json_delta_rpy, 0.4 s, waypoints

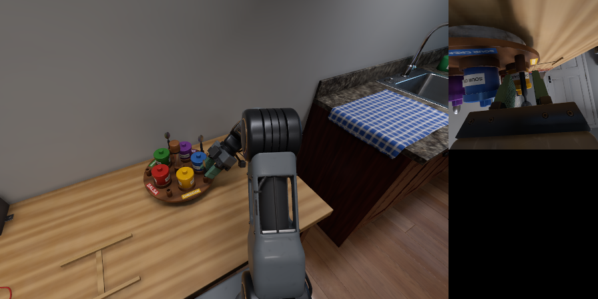R 496 -54 106, -1 75 -66, -100 -1 0, 33. Base. Camera 15 128 660, 67 -34 -66, -46 -89 0

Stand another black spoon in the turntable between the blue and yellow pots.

{"arm": {"position": {"x": 0.5, "y": 1.7, "z": 4.0}, "rotation": {"roll": -5.9, "pitch": -0.4, "yaw": 0.0}}, "base": {"forward": 0.1, "left": 0.0, "turn_left": 0.0}}
